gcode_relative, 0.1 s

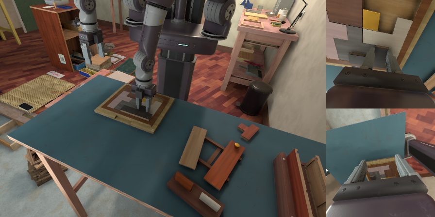R 280 -313 1005, 0 0 -100, -99 11 0, 81. L 370 -37 862, -1 -1 -100, 11 99 -1, 34. Base. Camera 941 182 1372, -75 -17 -64, -28 96 8

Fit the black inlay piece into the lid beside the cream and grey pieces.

T2 G91 G1 X0.0 Y0.0 Z-1.4 A0.0 B0.0 C0.0 S24.4
